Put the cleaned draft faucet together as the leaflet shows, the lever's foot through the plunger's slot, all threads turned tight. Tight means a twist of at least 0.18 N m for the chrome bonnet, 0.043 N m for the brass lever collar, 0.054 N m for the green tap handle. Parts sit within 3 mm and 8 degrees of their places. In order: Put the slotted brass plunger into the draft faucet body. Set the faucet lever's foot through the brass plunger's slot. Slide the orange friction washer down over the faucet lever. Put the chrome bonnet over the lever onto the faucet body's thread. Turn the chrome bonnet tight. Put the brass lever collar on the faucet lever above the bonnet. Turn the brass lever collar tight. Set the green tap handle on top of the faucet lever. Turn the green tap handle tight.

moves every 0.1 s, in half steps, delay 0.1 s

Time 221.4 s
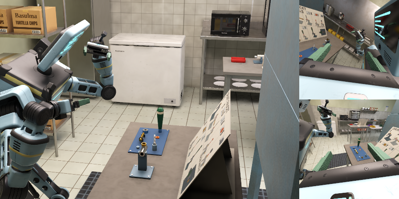C520 R428632588546515588587473459110e375695534 L434610696512513401404475485110e437678766

hold
R500494500 L498494500e493492512
R498482500e492480496 L498482500500500498500e479476531
R496466500500500498500e486462495 L496466502e470458539
R496454500e486450493 L496454502e468444540
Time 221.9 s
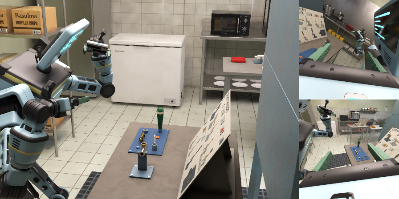C520 R428627588546514588587473459110e374690533 L434606696512513401404475485110e434673772

R498442500500500498500e490440490 L496442500500500498500e472434537
R498448500e490446494 L498448498e473442527
R498454500e490450498 L498454500e473448519
R500458500e488456503 L498458500500500500500e473454515
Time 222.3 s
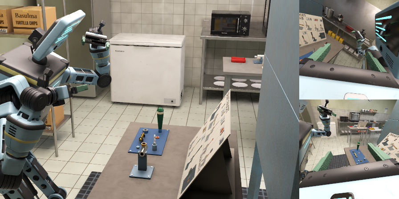C520 R427616588546514588587472459110e371678532 L433594696512512401404476486110e428659778

R500458500e488454505 L498458500e471454513
R500456500e486452505 L498458500e469450513
R500460500e484454505 L500460500e465452514
R502466500e480456505 L502466500e463454516
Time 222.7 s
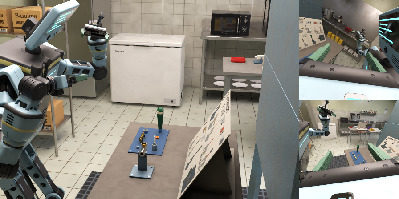C520 R427605588546514588587472459110e369667533 L433584696512512401404476486110e421649781

R504474500e476460507 L506474500e459460514
R508492500500500502500e476474507 L510492500500500504500e461476514
R508504500500500504500 L510504500e476490511
R506508500
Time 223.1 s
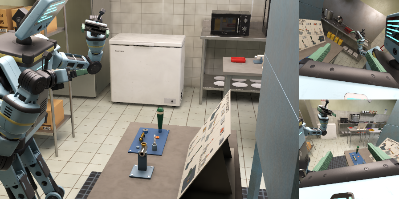C520 R428603588546514588587473459110e364662534 L434582696511512401404475486110e413643784

hold
hold
hold
B501501500
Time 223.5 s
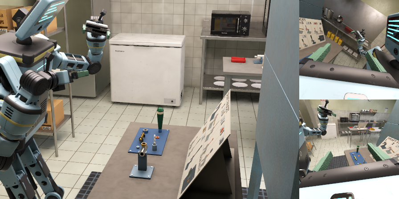C520 R428604588546514588587473459110e365662534 L434582696511512401404475486110e414643784

L500498500 B503505498
R500498500 B506510496
B509516493
B512521491
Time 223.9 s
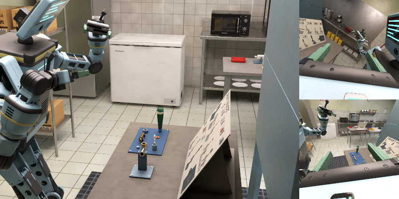C520 R430603592547514587587473458110e366662537 L438582699510513401404475487110e418643787

B514525490
B517529488
B519532487
B520534486
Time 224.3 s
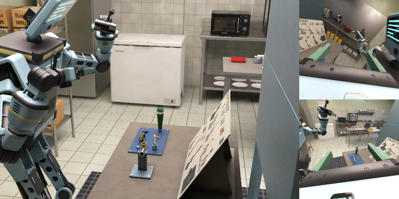C520 R435603599550514586585473455110e370662548 L447582707507513401404475490110e431643796

B520535486
B521535485
B521535485
B519533487
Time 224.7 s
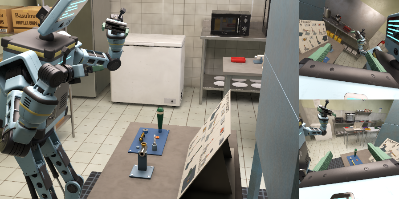C520 R443603610554514583583473451110e375662562 L459582717502512401403475494110e447643807

B517530488
B515526489
B513522490
B511518493
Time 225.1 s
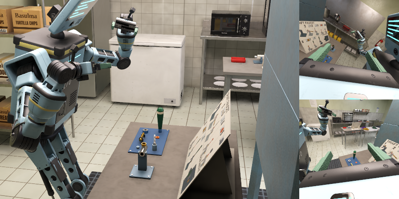C520 R449603619556514581581473448110e379662572 L469582725499512401403475498110e460643815

B508513495
B504507497
hold
hold
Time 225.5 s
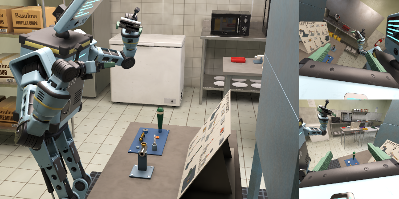C520 R452603621557515581581473447110e381662575 L473582727498512401403475499110e464643817

hold
hold
hold
hold
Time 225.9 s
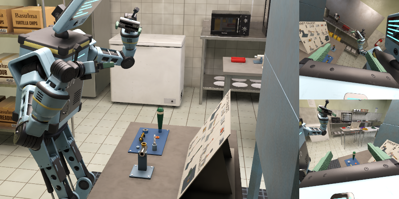C520 R451603621557514581581473447110e381662575 L472582727498512401403475499110e464643817

hold
E499500
E486501
E459503
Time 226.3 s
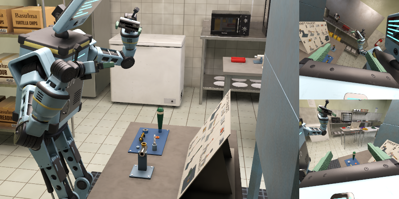C520 R451603621557514581581473447110e381662575 L472582727498512401403475499110e464643817

E427506
E403508
E397508
E413507
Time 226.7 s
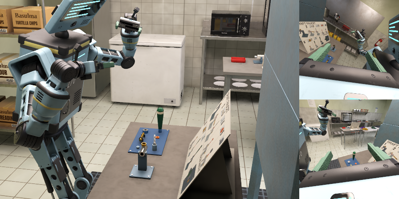C520 R451603621557514581581473447110e381662575 L472582727498512401403475499110e464643817

E444504
hold
hold
hold
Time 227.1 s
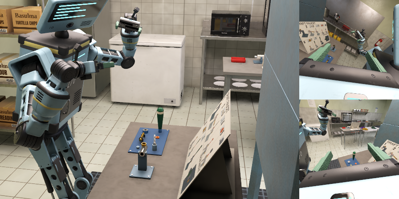C520 R451603621557514581581473447110e381662575 L472582727498512401403475499110e464643817

hold
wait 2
R518520511501498501460
R540542523501496504460
R568558538501490513460
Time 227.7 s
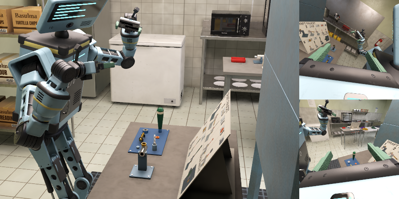C520 R455608623556515582582475449093e382664577 L472582727498512401403475499110e464643817

R587566553499482523460
R595574564495478530460e582488514
R588576571489478532461e594488525
R575584578485478533500
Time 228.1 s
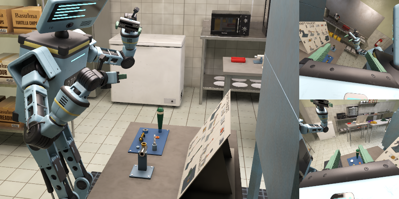C520 R473621634541525588591489461043e399661580 L472582726498512401403475499110e464643817

R562594579477480535500
R548610573468480533500
R536622562462482533500
R521634543455484531500
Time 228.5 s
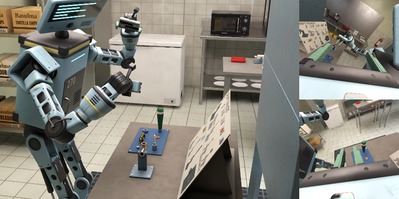C520 R485644650517548586597508476025e416659587 L472582727498512401403475499110e464643817

R508640517449486528500
R501638483445488526500
R496630457445490523500
R502612458456494514500
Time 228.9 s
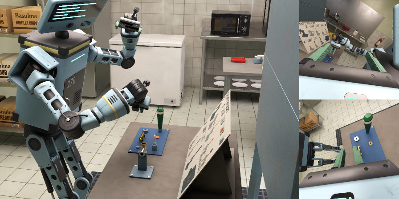C520 R487677650492581558595523481025e423656592 L472582727498512401403475499110e464643817

R510594469471496507500
R512568486484498504500
R513546499
R508522503
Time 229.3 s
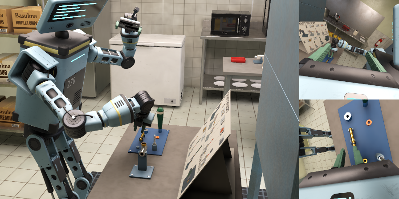C520 R489693646487588546595524480025e424658594 L472582727498512401403475499110e464643817

hold
hold
hold
hold
R499510501500498500500
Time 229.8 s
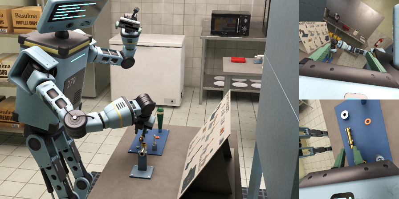C520 R489694646488588546595524479025e424658595 L472582727498512401403475499110e464643817

R499524501
R500536503500498500500e498516513
R501540501500496500500e497518514
R501534501
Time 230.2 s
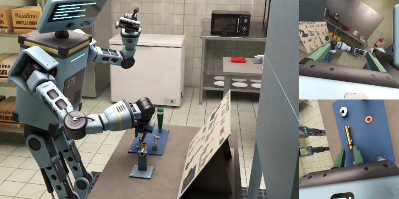C520 R489701646486588546595524482025e424661597 L472582727498512401403475499110e464643817

R500524500
R500512500
hold
hold
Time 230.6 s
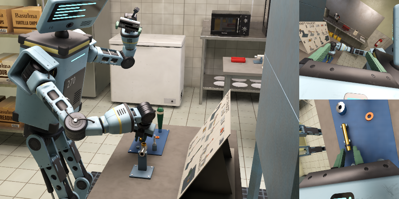C520 R489704646486588546595524482025e424662597 L472582727498512401403475499110e464643817

hold
R500498500500500500475
hold
hold
hold
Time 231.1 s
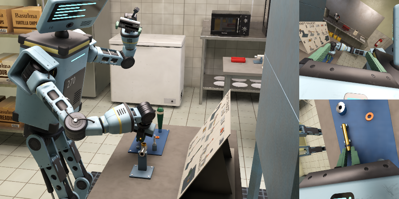C520 R489704646486588546595524482013e424662597 L472582727498512401403475499110e464643817

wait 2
R500472497
R504440496504498496500
R519408494521492478500
R533394491538486459500
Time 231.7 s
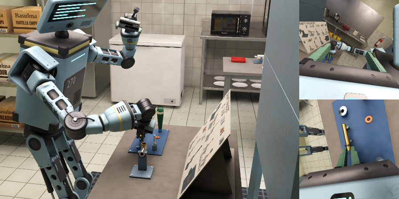C520 R490695646489587548596521484013e424659594 L472582727498512401403475499110e464643817

R544402486545484445500
R550422481543488435500
R549436465538494429500
R543446444530502429500
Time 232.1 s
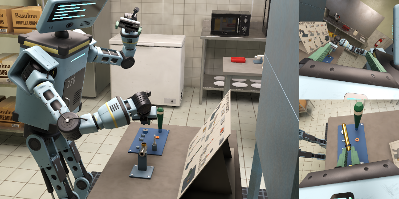C520 R500675642517567572598480495013e416661589 L472582727498512401403475499110e464643817

R536458418520510430500e438536484
R526472402511516430500
R514484389501522434500
R503492377494528437500
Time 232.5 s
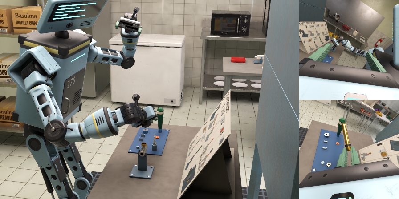C520 R506667623553539575573434483013e402668586 L472582727498512401403475499110e464643817

R489504371489530444500
R480516366483534450500
R468522366478536455500e427540516
R458528370476536462500
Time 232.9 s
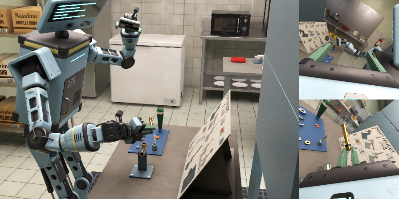C520 R502669594581519556536409479013e385676587 L472582727498512401403475499110e464643817

R451536374474536469500
R447540378474534475500 L500500500
R452550389478528482500
R462554409483522488500
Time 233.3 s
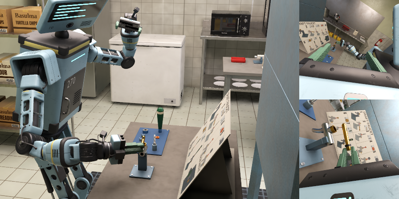C520 R490676567595508530511401492013e374682592 L472582727498512401403475499110e464643817

R480550455489514494500
R499540501
R505522514
hold
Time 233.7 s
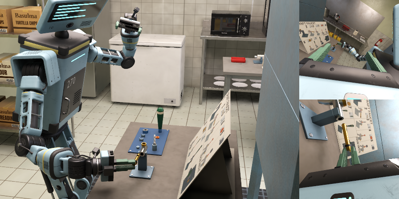C520 R486686559598506521507400498013e374685596 L472582727498512401403475499110e464643817

R501500501
hold
hold
hold
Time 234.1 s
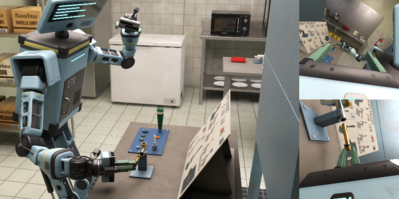C520 R487686559597507522507400498013e374685596 L472582727498512401403475499110e464643817

hold
R501500501
R506500503501498501500
R508500506501496504500
R510500507500496506500
R508502509501496507500
